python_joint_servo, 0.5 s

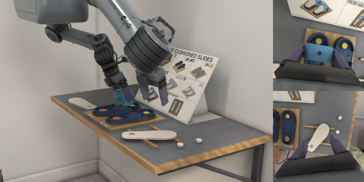R joints -5 59 -24 140 -73 -51 -65, 285 -237 962, 32 13 -94, 27 -96 -4, 76. L joints 29 38 -75 116 -45 -75 -58, 357 104 878, 46 0 -89, -1 -100 0, 89. Torso joints 541. Base. Camera -494 -1353 1361, 51 82 -26, 85 -53 1
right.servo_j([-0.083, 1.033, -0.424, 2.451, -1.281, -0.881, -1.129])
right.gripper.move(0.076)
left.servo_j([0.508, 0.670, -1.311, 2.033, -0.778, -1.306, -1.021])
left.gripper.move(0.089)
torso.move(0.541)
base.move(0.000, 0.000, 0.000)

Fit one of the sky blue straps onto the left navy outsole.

left.servo_j([0.581, 0.667, -1.450, 1.968, -0.650, -1.251, -1.048])
left.gripper.move(0.084)
